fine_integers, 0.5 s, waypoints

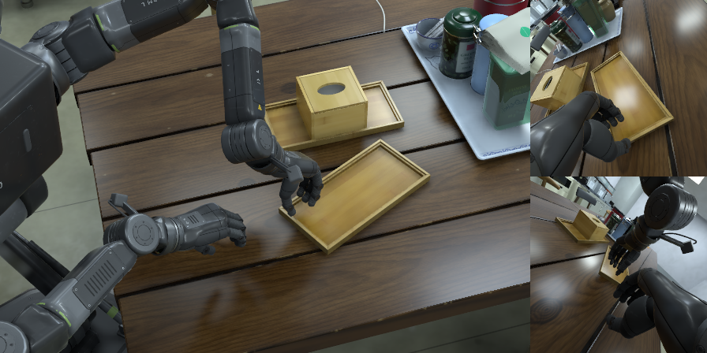R 429 143 827, 14 31 -94, 39 85 34, 30, tips 15 24 124, 21 69 125, 4 69 125, -12 70 122, -27 72 109. L 506 305 804, 8 -13 -99, -32 -94 10, 29, tips 15 -24 124, 21 -69 125, 4 -68 125, -12 -70 122, -27 -72 109. Camera 1062 -646 2077, -38 57 -73, 86 51 -5
42890,14250,82732,6474,29539,5241,3007,1494,2411,12443,2098,6949,12513,405,6887,12537,-1245,6966,12175,-2750,7220,10926,50554,30544,80373,29852,-4870,1455,2946,1495,-2425,12420,2094,-6897,12530,409,-6845,12463,-1245,-6982,12169,-2734,-7198,10925

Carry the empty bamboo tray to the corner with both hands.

50194,25668,81567,6478,29528,5236,2961,1511,2406,12440,2094,6938,12489,405,6885,12541,-1247,6962,12178,-2739,7225,10927,59167,49193,81165,29328,-4733,825,2965,1517,-2474,12433,2097,-6889,12530,409,-6913,12497,-1247,-6973,12168,-2741,-7226,10926
